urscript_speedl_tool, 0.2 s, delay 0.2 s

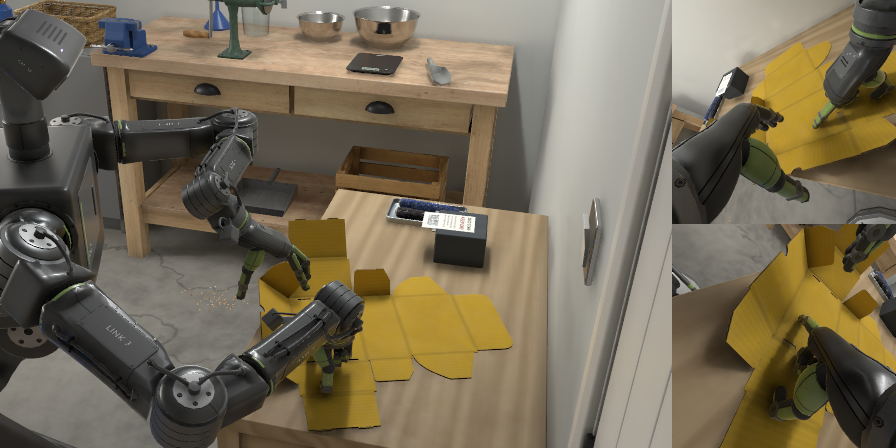R -1 875 1072, 2 99 -13, -10 13 99, 62, tips 15 18 106, 26 146 94, 6 44 74, -10 40 66, -21 39 60. L -94 763 1192, 2 100 1, -95 2 -30, 96, tips 15 12 123, 22 -106 124, 4 -107 125, -13 -107 122, -28 -104 102. Base. Camera 871, 1 47 88, 100 -3 0

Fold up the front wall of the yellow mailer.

speedl(in_tool([0.000, 0.000, 0.000, 0.00, 0.00, 0.00]), a=5) # right
rq_move(131) # right
set_thumb([0.000, 0.000, 0.000]) # right
set_index([0.000, 0.000, 0.000]) # right
set_middle([0.000, 0.000, 0.000]) # right
set_ring([0.000, 0.000, 0.000]) # right
set_little([0.000, 0.000, 0.000]) # right
speedl(in_tool([-0.117, -0.003, -0.020, 0.63, 0.07, 0.44]), a=5) # left
rq_move(55) # left
set_thumb([0.000, -0.066, 0.006]) # left
set_index([-0.001, 0.066, 0.003]) # left
set_middle([0.000, 0.052, 0.000]) # left
set_ring([0.000, 0.052, 0.000]) # left
set_little([0.001, 0.048, 0.021]) # left
set_base([0.000, 0.000, 0.00])
